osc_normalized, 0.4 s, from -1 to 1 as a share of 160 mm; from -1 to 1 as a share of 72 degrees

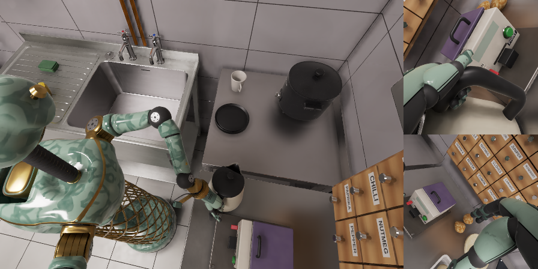R 312 -290 472, 0 0 -100, 100 0 0, 81, tips 13 -10 103, 18 89 104, 3 90 105. L 464 -50 138, 9 6 -99, -88 48 -5, 0, tips 54 -81 65, 18 -41 70, 4 -37 68. Camera 430 -201 959, 0 48 -88, 100 -3 -2

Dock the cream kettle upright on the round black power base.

[-0.001, -0.001, 0.000, 0.000, 0.000, 0.000, -1.00, 0.000, 0.000, 0.000, 0.000, 0.000, 0.000, 0.000, 0.000, 0.000, 0.018, -0.005, -0.002, 0.006, -0.007, 0.001, 1.00, 0.000, 0.000, 0.000, 0.000, 0.010, -0.004, 0.000, 0.007, -0.015]
